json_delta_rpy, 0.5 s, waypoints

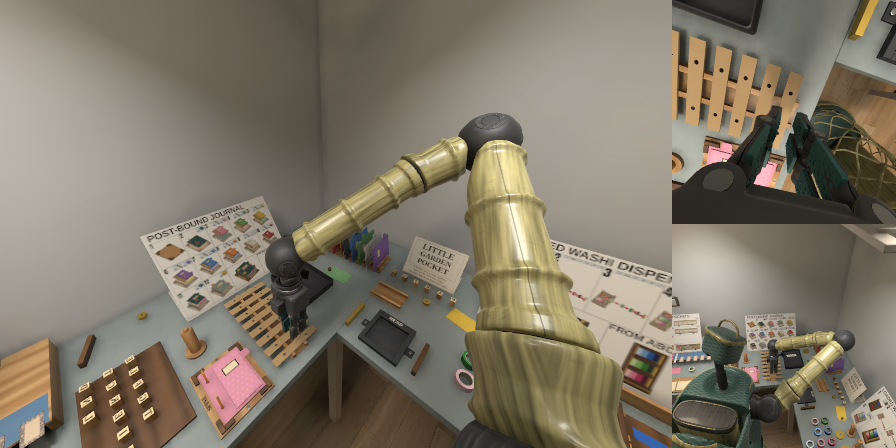R 522 -134 96, 1 1 -100, -93 -36 -1, 18. Base. Head -29 30. Camera 130 -45 633, 76 -42 -50, -49 -87 0

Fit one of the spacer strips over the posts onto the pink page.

{"arm": {"position": {"x": -1.7, "y": 2.1, "z": -25.1}, "rotation": {"roll": 0.1, "pitch": -0.1, "yaw": -0.5}, "grip": 0.26}, "base": {"forward": 0.1, "left": 0.0, "turn_left": 0.0}}
